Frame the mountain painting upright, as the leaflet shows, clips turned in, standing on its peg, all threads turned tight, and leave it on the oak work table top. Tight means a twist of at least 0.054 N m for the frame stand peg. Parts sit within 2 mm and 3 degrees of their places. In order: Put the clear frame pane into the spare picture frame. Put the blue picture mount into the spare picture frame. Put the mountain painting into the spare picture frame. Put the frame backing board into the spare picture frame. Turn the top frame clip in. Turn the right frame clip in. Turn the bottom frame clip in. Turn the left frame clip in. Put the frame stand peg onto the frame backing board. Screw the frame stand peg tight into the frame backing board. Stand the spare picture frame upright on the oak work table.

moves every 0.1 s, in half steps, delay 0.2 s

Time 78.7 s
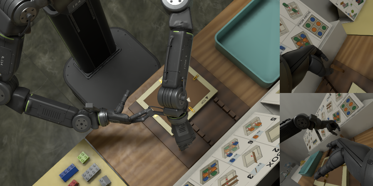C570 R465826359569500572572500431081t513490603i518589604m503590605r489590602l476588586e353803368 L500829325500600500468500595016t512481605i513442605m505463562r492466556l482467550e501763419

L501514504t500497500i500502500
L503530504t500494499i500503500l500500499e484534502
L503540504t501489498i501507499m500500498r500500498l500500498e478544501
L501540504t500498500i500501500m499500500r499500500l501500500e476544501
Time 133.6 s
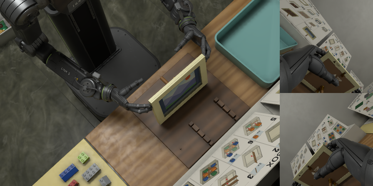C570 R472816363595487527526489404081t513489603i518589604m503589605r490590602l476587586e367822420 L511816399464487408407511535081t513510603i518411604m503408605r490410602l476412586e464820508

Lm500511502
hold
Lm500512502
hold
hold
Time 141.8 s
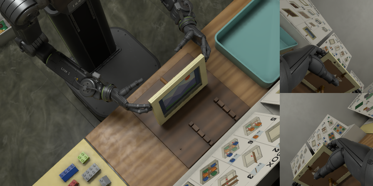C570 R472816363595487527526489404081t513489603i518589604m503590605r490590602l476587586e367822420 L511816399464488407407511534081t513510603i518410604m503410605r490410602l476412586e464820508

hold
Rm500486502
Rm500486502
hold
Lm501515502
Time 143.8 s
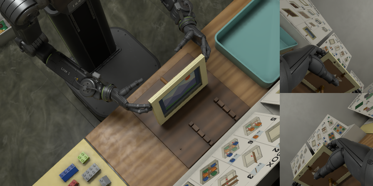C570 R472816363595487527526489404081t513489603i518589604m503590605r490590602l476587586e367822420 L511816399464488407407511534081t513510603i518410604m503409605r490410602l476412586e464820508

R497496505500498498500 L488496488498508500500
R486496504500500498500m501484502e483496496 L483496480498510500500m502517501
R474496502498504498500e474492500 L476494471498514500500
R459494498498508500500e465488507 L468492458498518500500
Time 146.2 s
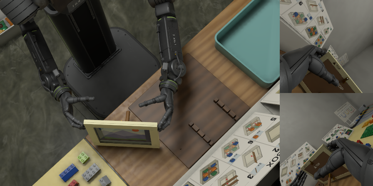C570 R423821349596489474472485405081t513489603i518589604m503589606r490590602l476587586e358810447 L476820345421483440439509578081t513510603i518411604m503410606r489410602l476412586e486816460

R510514511492496501500m501492501e494504487 L489514510492504501500m501516501
R510512515490496499500e496504488 L492512513490504499500
R510510517486494500500e496504488 L492512517488504500500
R508510517486494500500e496504488 L492512517488504500500
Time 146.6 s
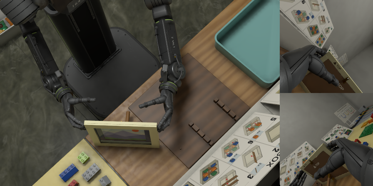C570 R422825350596489473472482406081t513489603i518589604m505590606r490590602l476587586e358810446 L476824345422481441438511578081t513510603i518411604m505411605r489410602l476412586e483817459

R508512517486494502500m498490502e494504489 L490514518486504502500
R508512517486496502500e494504489 L490514518486504502500m498514501
R508512517486496502500e492504487 L492514517486504502500
R508512515486496502500m497490502e492504487 L492512515488504500500i499501500m497514501
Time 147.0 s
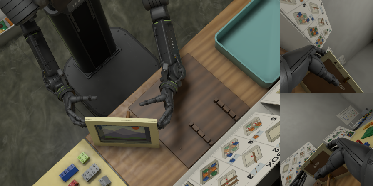C570 R423827353596487475472475407081t513489603i518589604m507591605r490590602l476587586e358811446 L476826348422477442438517577081t513510603i518411604m506411605r489410602l476412586e480817458

R508512513488494502500e490504485 L492512513490504499500
R508510511490494501500e488504484 L491512511492504499500m496514502
R508510511492494501500m496489502e488504484 L491510511492504501500
R509508509494496501500e486504484 L491510509494504501500m496514502
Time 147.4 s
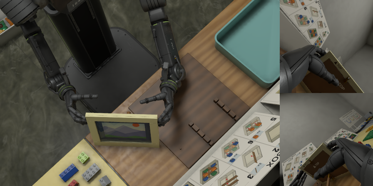C570 R423829356596486475472467410081t513489603i518589604m507590605r490590602l476587586e358811445 L476827351422472444438523575081t513510603i518411604m506411605r489410602l476412586e478818457

R509508507494496503500e486502484 L491508507494504501500i500501500m496514502e509494491
R509506505496496503500m495489502e488502486 Le511494492
L492504501m496514502
Li500503501
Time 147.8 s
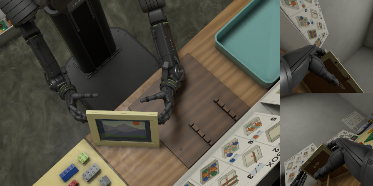C570 R423830358596484476472462412081t513489603i518589604m506590605r490590602l476587586e357811443 L476829353422469446438526574081t513510603i517411604m505410605r489410602l476412586e478817456

Rm495488502 Li500504501m496514501
Rm495488502 Li500506502
Li500507502
Li500508503
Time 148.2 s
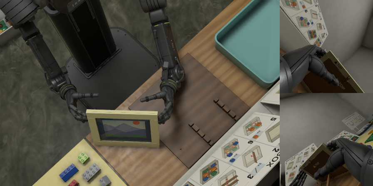C570 R423830358596485476472461412081t513489603i518589604m503590605r490590602l476587586e356811443 L477829354422469446438527574081t513510603i517412604m503411605r489410602l476412586e479817456

Li500508502m498513502
Rm498488502 Li500509502
Lm499512502
Rm499488502
Lm500511502
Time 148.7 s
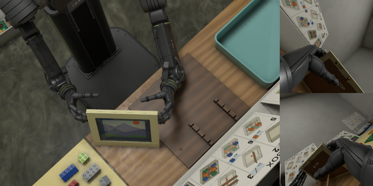C570 R423830358596485476472461412081t513489603i518589604m502590605r490590602l476587586e356811443 L477829353422469446438527574081t513510603i518414605m502412605r489410602l476412586e479817456

Li499509502
Li499510502
Rm499488502 Lm500510501
Li499511502
hold
Rm500488502 Li499510502m500509501
Rm500488503
Lm500508501
hold
Lm500507501
Rm500488502
Lm500507501
hold
Lm500506501
Li498510502
hold
Lm500505501
hold
hold
hold
Lm500505501
hold
Lm500504501
Rm500488501
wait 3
Lm500504501
Rm500489502
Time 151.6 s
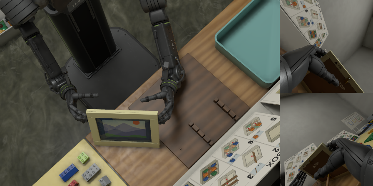C570 R423830358596485476472462412081t513489603i518589604m503589605r490590602l476587586e356811443 L477829353422469446438527574081t513510603i518414605m503411605r489410602l476412586e479817456

Lm500503501
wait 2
R504498499 L494500499
R500496498502494500500e480498487 L498498498
R496496499e473496484 L503496495502504498500
R492496499m500491502e470494484 L507496495
R484496500e468490486 L514496496502504500500
R474496502m500495501e464486489 L522496499m500499500
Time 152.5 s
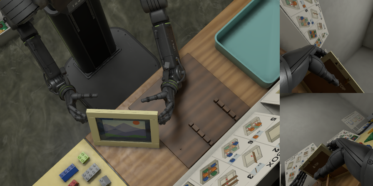C570 R422830358596485477473463411081t513489603i518589604m503586606r490590602l476587586e355811442 L477829353421469446439526574081t513510603i517416606m503412606r489410602l476412586e479817456

R466488505m500501500e456480490 L533488505502502500500m500497499
R459478508502500500500m500508498e447470493 L543478516i501498500
R451462513m500509498e433458495 L556462528i501490498
R446450518500500500500e425446496 L562450538i501488498
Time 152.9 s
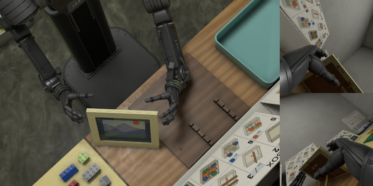C570 R418829358596485478474463411081t513489603i518589604m503581607r490590602l476587586e349809440 L481828353421470447440526576080t513510603i516424607m503412606r489410602l476412586e482816455

R450450517e430446494 L558450538i501491498
R458458514e442452492 L547456532
R471472510m500501500e461466493 L534470524
R483482506 L522480515
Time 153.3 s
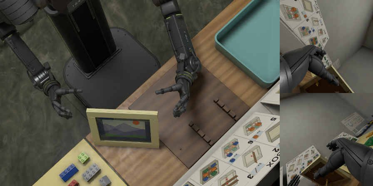C570 R410822360597486478474463411081t513489603i518589604m503589605r490590602l476587586e337801439 L491821358421470447440526576081t513510603i517412605m503411605r489410602l476412586e488816462

R490490503
hold
hold
hold
